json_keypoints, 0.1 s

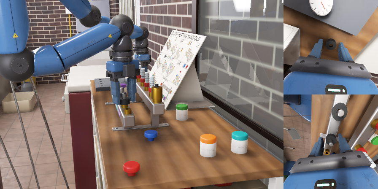R 372 -113 989, 0 0 -100, 91 41 0, 48. L 551 526 923, 0 0 -100, -17 99 0, 52. Base. Camera 246 -1114 1261, 17 95 -25, 98 -19 -2
{"right": {"points": [372.0, -112.0, 1109.0, 341.2, -126.5, 989.0, 403.0, -98.5, 988.9]}, "left": {"points": [551.0, 525.9, 1043.4, 545.0, 561.0, 923.3, 557.0, 490.2, 923.5]}, "base": [0.0, 0.0, 0.000]}

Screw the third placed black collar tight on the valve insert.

{"right": {"points": [371.4, -112.2, 1109.2, 340.5, -126.5, 989.0, 403.5, -98.3, 989.3]}, "left": {"points": [551.1, 525.9, 1037.1, 548.4, 541.3, 917.1, 553.7, 509.9, 917.1]}, "base": [0.2, 0.1, 0.000]}
